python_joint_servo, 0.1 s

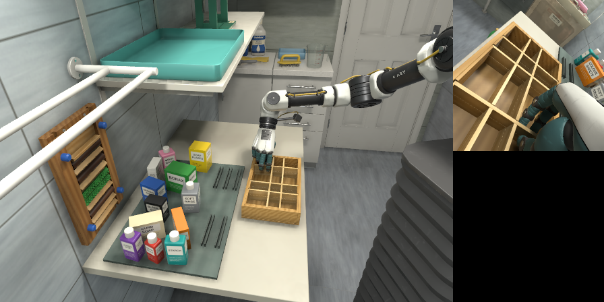R joints 4 53 79 92 -77 -82, 376 -457 46, 6 4 -100, 39 92 6, 8, tips 14 35 124, 23 58 125, 1 58 125, -11 43 56, -22 42 51. Torso joints 437. Base. Camera 657 422 696, -13 -83 -54, -99 17 -2
arm.servo_j([0.064, 0.923, 1.375, 1.612, -1.339, -1.437])
arm.gripper.move(0.008)
arm.move_thumb(0.014, 0.035, 0.124)
arm.move_index(0.023, 0.058, 0.125)
arm.move_middle(0.001, 0.058, 0.125)
arm.move_ring(-0.011, 0.043, 0.056)
arm.move_little(-0.022, 0.042, 0.051)
torso.move(0.437)
base.move(0.000, 0.000, 0.000)

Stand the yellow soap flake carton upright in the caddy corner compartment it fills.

arm.servo_j([0.062, 0.924, 1.378, 1.613, -1.338, -1.435])
arm.gripper.move(0.011)
arm.move_thumb(0.014, 0.033, 0.124)
arm.move_index(0.023, 0.059, 0.125)
arm.move_middle(0.003, 0.060, 0.125)
arm.move_ring(-0.011, 0.041, 0.059)
arm.move_little(-0.021, 0.040, 0.054)
